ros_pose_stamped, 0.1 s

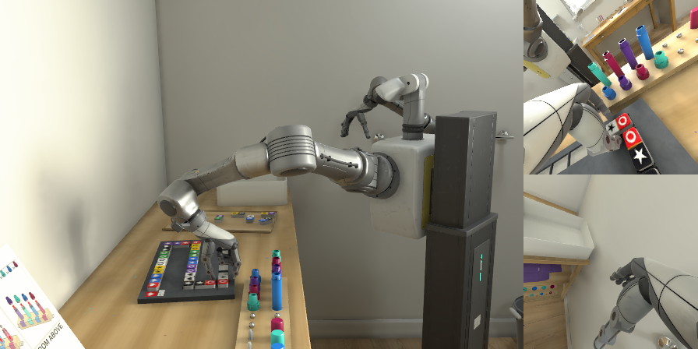R 547 -423 1061, 0 0 -100, 100 0 0, 104, tips 9 -10 133, 25 112 135, 7 113 135, -11 113 131. L 242 628 829, 0 0 -100, 66 75 0, 18, tips 15 -27 134, 16 -75 135, 7 -46 75, -11 -45 66. Base. Camera -694 1424 1349, 69 -70 -20, -72 -70 -2
right_pose: {position: {x: 0.5471, y: -0.4229, z: 1.0611}, orientation: {x: -0.707, y: -0.707, z: 0.001, w: 0.001}}
right_gripper: {position: 0.1037}
right_thumb: {thumb_x: 0.0088, thumb_y: -0.0100, thumb_z: 0.1331}
right_index: {index_x: 0.0249, index_y: 0.1123, index_z: 0.1349}
right_middle: {middle_x: 0.0065, middle_y: 0.1127, middle_z: 0.1353}
right_ring: {ring_x: -0.0114, ring_y: 0.1131, ring_z: 0.1313}
left_pose: {position: {x: 0.2416, y: 0.6277, z: 0.8291}, orientation: {x: -0.352, y: -0.936, z: 0.001, w: 0.000}}
left_gripper: {position: 0.0178}
left_thumb: {thumb_x: 0.0146, thumb_y: -0.0266, thumb_z: 0.1342}
left_index: {index_x: 0.0162, index_y: -0.0748, index_z: 0.1351}
left_middle: {middle_x: 0.0071, middle_y: -0.0463, middle_z: 0.0746}
left_ring: {ring_x: -0.0107, ring_y: -0.0450, ring_z: 0.0657}
base: {forward: 0.0000, left: 0.0000, turn_left: 0.000}

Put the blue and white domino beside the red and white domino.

right_pose: {position: {x: 0.5471, y: -0.4227, z: 1.0612}, orientation: {x: -0.707, y: -0.707, z: 0.000, w: 0.001}}
left_pose: {position: {x: 0.2412, y: 0.6275, z: 0.8323}, orientation: {x: -0.352, y: -0.936, z: 0.001, w: 0.000}}
left_gripper: {position: 0.0186}
left_thumb: {thumb_x: 0.0149, thumb_y: -0.0263, thumb_z: 0.1342}
left_index: {index_x: 0.0162, index_y: -0.0745, index_z: 0.1351}
left_middle: {middle_x: 0.0071, middle_y: -0.0463, middle_z: 0.0766}
left_ring: {ring_x: -0.0107, ring_y: -0.0440, ring_z: 0.0707}
